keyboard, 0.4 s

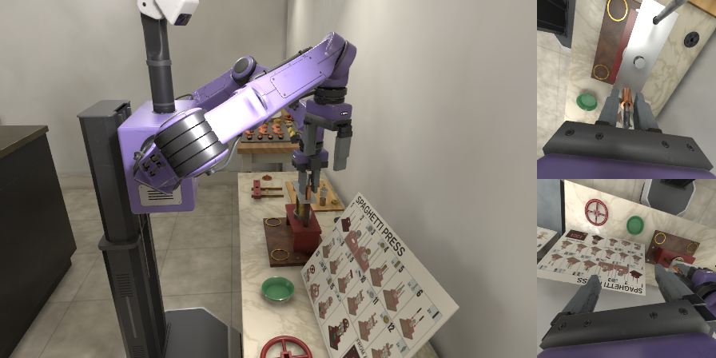R 127 261 699, 0 100 0, -51 0 86, 94. L 126 444 911, 1 100 0, 96 -1 27, 28. Base. Camera 673, 1 41 91, 100 -1 0

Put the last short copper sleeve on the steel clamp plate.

L> r77 w6
